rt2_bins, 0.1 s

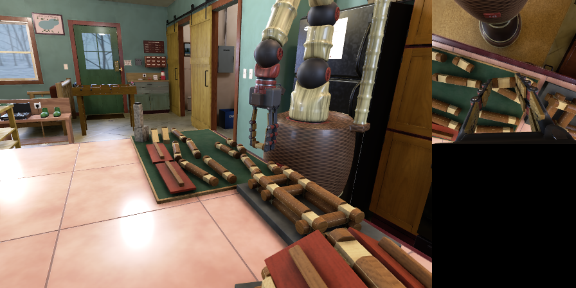R 407 36 85, 1 -1 -100, 0 100 -1, 54. Camera 1075 524 331, -66 -69 -30, -73 68 1

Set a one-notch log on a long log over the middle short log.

0 134 139 132 128 127 143 167
